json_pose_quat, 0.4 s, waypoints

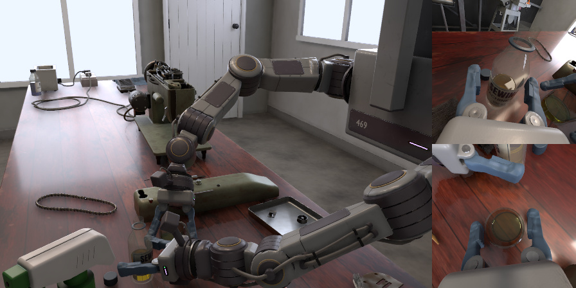R 549 -74 25, 30 56 -77, 88 -47 0, 70. L 632 -3 47, 72 -67 -20, -68 -73 0, 72. Camera 723 584 468, -35 -87 -34, -93 37 1
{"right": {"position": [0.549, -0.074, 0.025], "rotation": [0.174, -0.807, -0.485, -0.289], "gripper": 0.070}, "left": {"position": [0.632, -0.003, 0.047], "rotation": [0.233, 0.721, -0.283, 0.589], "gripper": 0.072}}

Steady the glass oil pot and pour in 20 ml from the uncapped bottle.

{"right": {"position": [0.549, -0.075, 0.025], "rotation": [0.172, -0.807, -0.485, -0.290], "gripper": 0.049}, "left": {"gripper": 0.037}}
